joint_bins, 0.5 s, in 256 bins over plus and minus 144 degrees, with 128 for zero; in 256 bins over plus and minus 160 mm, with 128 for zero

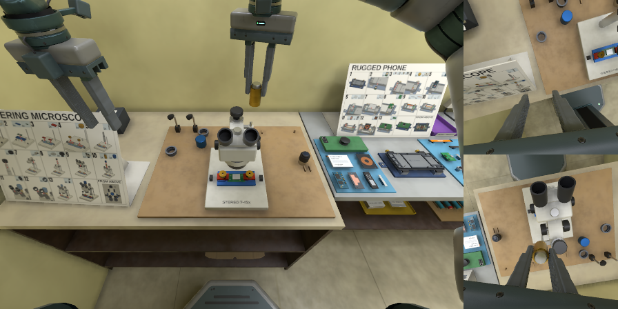R joints 111 22 -86 91 -70 101 -89, 588 -64 317, 1 0 -100, 32 95 0, 31. L joints 115 57 -86 120 115 -104 -121, 467 297 300, 0 0 -100, -13 -99 0, 48. Torso joints 617. Base. Head 0 48. Camera 135 1 561, 67 0 -74, 0 -100 0

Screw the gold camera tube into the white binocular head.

126 126 130 136 128 126 126 41 128 128 128 128 128 128 128 97 128 128 128 128 128 128
